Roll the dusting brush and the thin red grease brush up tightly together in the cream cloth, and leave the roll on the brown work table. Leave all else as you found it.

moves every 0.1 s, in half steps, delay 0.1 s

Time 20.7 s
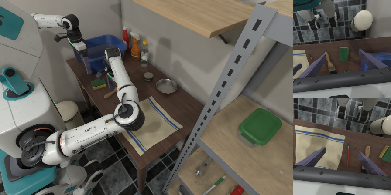C546 R468659396500600500435500576128e491603325 L411646445500600500435500576128e339591464

hold
B504500494
B513500480
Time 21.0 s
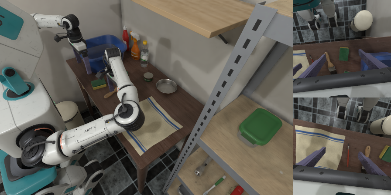C546 R468659396500600500435500576128e491603325 L411646445500600500435500576128e339591464

B525499462
R504502499 L506502501 B534498449
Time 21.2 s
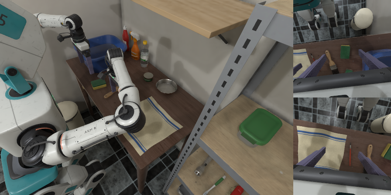C546 R473659394500600500438500579128e493603324 L418646445501600500438500579128e344591466

B537498444
B534499448
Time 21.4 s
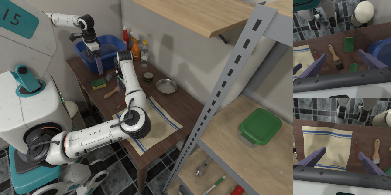C546 R487659389500600500447500585128e499603316 L438647446500600500447500585128e369591475

B526499460
B514499478
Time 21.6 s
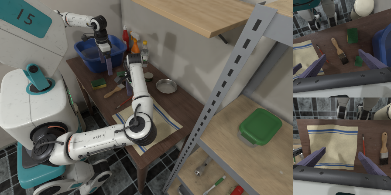C546 R493659386500600500452500588128e501603313 L447647446500600500452500588128e377591478

hold
R496498501 L494498499
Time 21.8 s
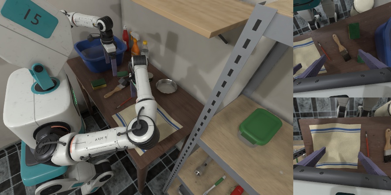C546 R497659384500600500454500589128e503603310 L452647445500600500454500589128e386591480

hold
hold
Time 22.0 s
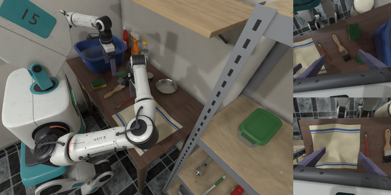C546 R495659385500600500454500589128e502603311 L451646445500600500454500589128e385591480

L501500502
hold
hold
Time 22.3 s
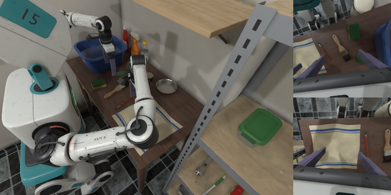C546 R495659385500600500454500589128e502603311 L451646445500600500454500589128e385591480

hold
R506500471500516500500
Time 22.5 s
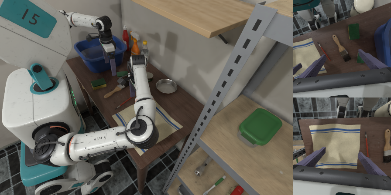C546 R495659385500600500454500589128e502603311 L451646445500600500454500589128e385591480

R514502438500534500484
R524506403500552500500
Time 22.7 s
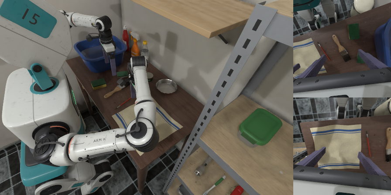C546 R496659380500600500462500592128e502603308 L451647445500600500454500589128e385591480

R529510380500566500460
R529516370500572500460e478516368
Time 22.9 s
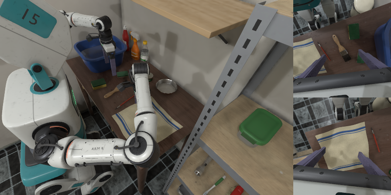C546 R499660368501600500483500599128e502604298 L451646445500600500454500589128e385591480

R528522368498574501460e467522373
R529526370498574501460e458532377
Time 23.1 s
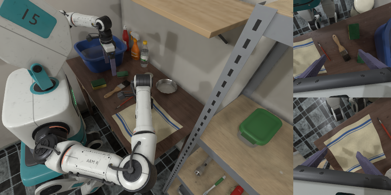C546 R503663350501600501519499598092e498608276 L451646445500600500454500589128e385591480

R530532369498574501460
R529538370498574501460
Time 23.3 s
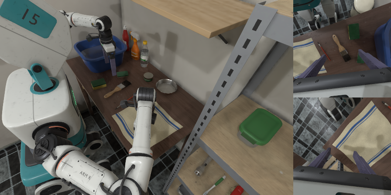C546 R505665339501600501539499592088e495610269 L451646445500600500454500589128e385591480

R528540378498570501460
R522536402498558501465
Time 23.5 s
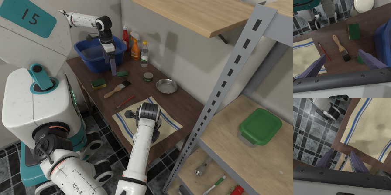C546 R509671322500600501568499573048e484618252 L451646445500600500454500589128e385591480

R515528429497542500500
R508514464497522500500
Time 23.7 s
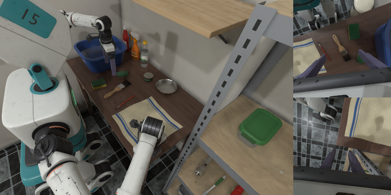C546 R510673315500600501578499563048e481621249 L451646445500600500454500589128e385591480

hold
R502500499
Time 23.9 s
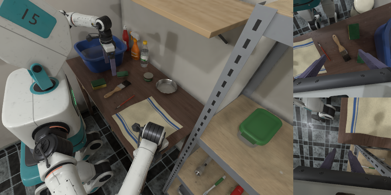C546 R511675312500600501582500558047e478622246 L451646445500600500454500589128e385591480

R500500500
hold
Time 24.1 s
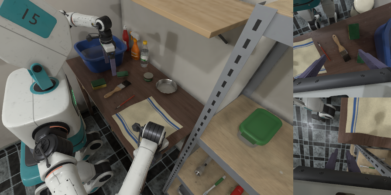C546 R511675312500600500581500558032e479622246 L451646445500600500454500589128e385591480

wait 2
L508506497500496500500
L525522487503490500500e531502495
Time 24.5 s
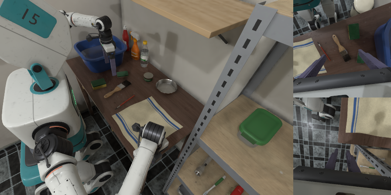C546 R511675312500600500581500558032e479622246 L451647445500600500454500589128e386591480

L549542472506482501500e562508490
L566562454506474501500e585518485
